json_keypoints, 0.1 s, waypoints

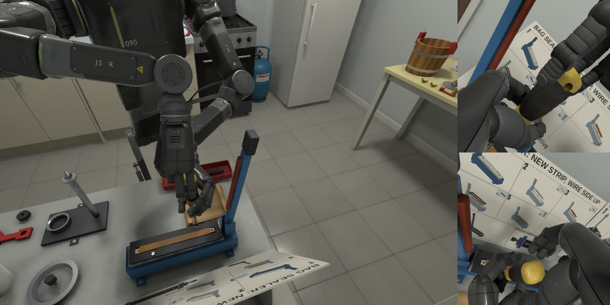R 540 -79 268, -13 4 -99, 86 -49 -13, 57, tips 15 11 124, 24 83 125, 6 83 125, -10 41 62, -22 40 55. L 558 -102 194, 64 -75 -17, -76 -65 0, 8, tips 15 -35 125, 24 -58 126, 6 -58 125, -10 -40 66, -22 -39 60. Base. Camera 877 -176 659, -63 38 -68, 52 85 -1
{"right": {"points": [555.2, -83.5, 387.4, 506.5, -59.7, 273.5, 573.5, -97.4, 263.4], "thumb": [15.0, 10.7, 124.4], "index": [24.0, 83.0, 125.0], "middle": [6.0, 83.3, 124.7], "ring": [-10.2, 41.0, 62.1], "little": [-22.1, 40.3, 55.3]}, "left": {"points": [481.0, -12.4, 214.4, 547.8, -111.0, 194.1, 569.0, -92.7, 194.1], "thumb": [14.8, -35.1, 124.7], "index": [23.5, -58.1, 125.7], "middle": [6.0, -58.3, 125.4], "ring": [-9.7, -39.7, 66.3], "little": [-21.7, -39.2, 59.9]}, "base": [0.0, 0.0, 0.000]}

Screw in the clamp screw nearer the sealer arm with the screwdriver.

{"right": {"points": [557.3, -70.0, 389.4, 502.4, -87.6, 277.1, 577.9, -70.3, 264.8], "thumb": [15.1, 9.9, 124.4], "index": [24.0, 83.6, 125.0], "middle": [6.0, 83.7, 124.7], "ring": [-10.4, 40.6, 63.6], "little": [-21.1, 38.3, 58.3]}, "left": {"points": [481.0, -12.1, 215.5, 547.7, -110.6, 194.2, 568.8, -92.3, 194.0], "thumb": [14.5, -34.7, 125.0], "index": [23.5, -58.0, 125.7], "middle": [6.0, -58.4, 125.5], "ring": [-9.7, -39.6, 66.2], "little": [-21.0, -39.2, 59.7]}, "base": [0.9, -0.2, 0.000]}
